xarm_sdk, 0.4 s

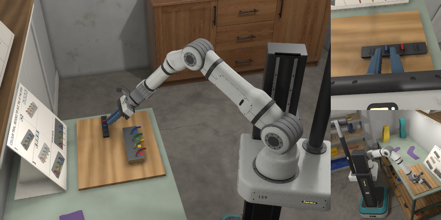R -180 -710 838, 30 -72 -63, -92 -38 0, 16. Base. Camera 1151 -165 1877, -80 -17 -57, -19 98 -4
arm.set_servo_cartesian([-180.0, -709.8, 838.1, 179.9, -51.0, -67.3])
arm.set_gripper_position(121)
base.move(0.0, 0.0, 0.0)

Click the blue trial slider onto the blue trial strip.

arm.set_servo_cartesian([-172.2, -727.9, 825.7, 180.0, -51.0, -67.9])
